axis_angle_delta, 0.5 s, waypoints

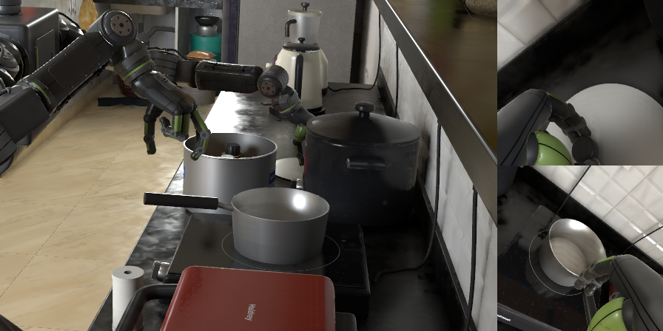R 396 -324 227, 0 0 -100, 98 -19 0, 63, tips 15 8 124, 23 86 126, 6 86 125, -10 40 66, -21 39 59. L 688 283 31, 0 0 -100, -100 -10 0, 23, tips 17 -25 124, 23 -63 125, 6 -63 125, -10 -43 56, -22 -42 51. Base. Camera 514 -1697 635, 1 95 -30, 100 0 4

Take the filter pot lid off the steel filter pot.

right position: -0.1 -0.1 0.0; rotation: 0.56 -0.82 -0.10 0.1; gripper: 6.4; thumb: 0.0 0.0 0.0; index: 0.0 0.0 0.0; middle: 0.0 0.0 0.0; ring: 0.0 0.0 0.0; little: 0.0 0.0 0.0
left position: -0.1 0.0 -0.1; gripper: 2.8; thumb: 0.0 0.4 0.0; index: 0.0 -0.3 0.0; middle: 0.0 -0.4 0.0; ring: 0.0 0.0 -0.1; little: 0.1 0.1 0.1
base: 0.0 0.0 0.0
